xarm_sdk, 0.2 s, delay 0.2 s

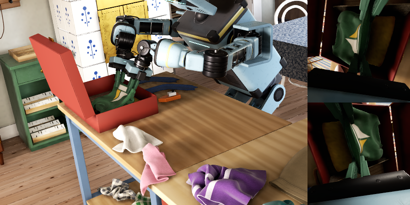R 617 -29 119, 42 24 -87, 90 0 44, 10. L 614 78 117, 42 -23 -88, -90 0 -43, 8. Base. Camera 1359 1736 791, -42 -82 -38, -86 50 -11
right.set_servo_cartesian([617.0, -29.4, 119.4, 153.4, -12.2, 96.2])
right.set_gripper_position(76)
left.set_servo_cartesian([613.5, 78.1, 116.8, -153.8, -11.9, -95.6])
left.set_gripper_position(64)
base.move(0.0, 0.0, 0.0)

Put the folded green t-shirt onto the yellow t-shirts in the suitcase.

right.set_servo_cartesian([596.4, -29.5, 96.1, 155.5, -12.5, 95.7])
right.set_gripper_position(45)
left.set_servo_cartesian([593.6, 77.4, 94.1, -156.0, -12.0, -95.2])
left.set_gripper_position(32)
base.move(0.0, 0.1, 0.0)
